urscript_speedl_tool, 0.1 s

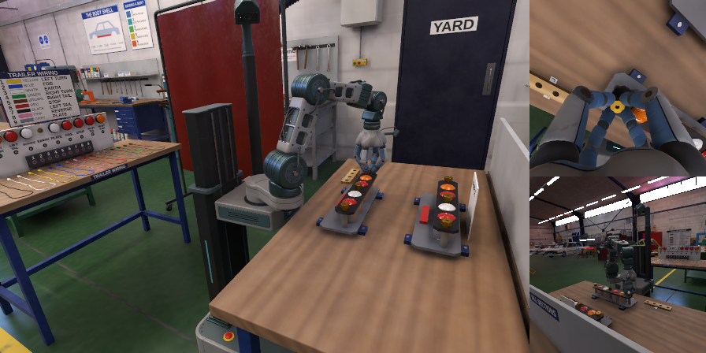R 384 418 1139, 0 100 0, -66 -1 -75, 18, tips 0 -19 156, 18 0 157, 0 18 156, -19 0 156. Base. Camera 524, -2 35 94, 100 7 0

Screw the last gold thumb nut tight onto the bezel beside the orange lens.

speedl(in_tool([0.000, 0.000, -0.010, 0.00, 0.00, 0.00]), a=5)
rq_move(246)
set_thumb([0.000, -0.110, 0.050])
set_index([0.160, 0.000, 0.090])
set_middle([0.000, 0.160, 0.090])
set_ring([-0.180, 0.000, 0.090])
set_base([0.000, 0.000, 0.00])
